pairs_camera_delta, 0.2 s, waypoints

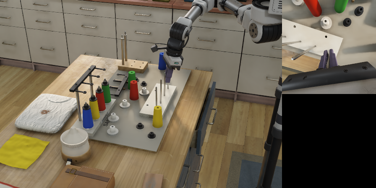R 116 -65 1674, -18 86 49, -21 -52 83, 6. Base. Camera 897, -1 -85 -52

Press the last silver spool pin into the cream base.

position x=+1 y=+23 z=+15 rotation rx=-0.4 ry=+1.1 rz=-0.4 grip=-6 | base forward=+0 left=+0 turn_left=+0.1
